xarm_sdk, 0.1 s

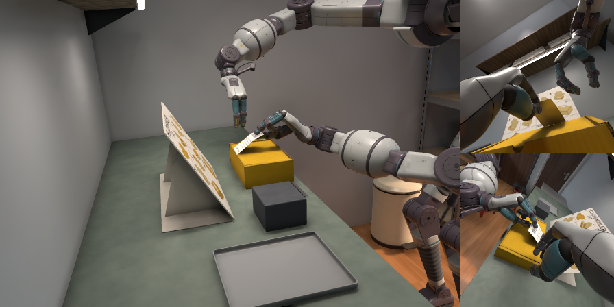R 775 -288 154, 1 0 -100, 16 99 0, 25, tips 21 36 153, 30 81 155, 6 81 154. L 740 -152 135, 95 -10 -29, -30 -15 -94, 0, tips 21 -53 152, 25 -66 154, 9 -55 79. Base. Camera 1119 1006 489, -21 -92 -32, -97 25 -8
right.set_servo_cartesian([774.6, -288.2, 154.4, 179.9, 0.8, 171.1])
right.set_gripper_position(176)
right.move_thumb(21.5, 35.7, 152.9)
right.move_index(30.0, 80.6, 154.6)
right.move_middle(5.6, 81.1, 154.4)
left.set_servo_cartesian([740.4, -152.4, 135.0, -107.1, -9.9, -92.9])
left.set_gripper_position(0)
left.move_thumb(21.3, -52.9, 152.0)
left.move_index(25.0, -66.4, 154.2)
left.move_middle(8.6, -55.3, 78.6)
base.move(0.0, 0.0, 0.0)

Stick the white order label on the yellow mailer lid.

right.set_servo_cartesian([774.8, -288.7, 154.6, 179.9, 0.8, 171.1])
right.set_gripper_position(180)
right.move_thumb(21.3, 35.4, 153.0)
right.move_index(30.0, 80.8, 154.7)
right.move_middle(5.7, 81.3, 154.5)
left.set_servo_cartesian([732.9, -152.5, 122.8, -107.9, -9.8, -92.7])
left.move_thumb(25.9, -82.6, 138.0)
left.move_index(31.0, -36.0, 138.4)
left.move_middle(8.6, -55.3, 78.4)
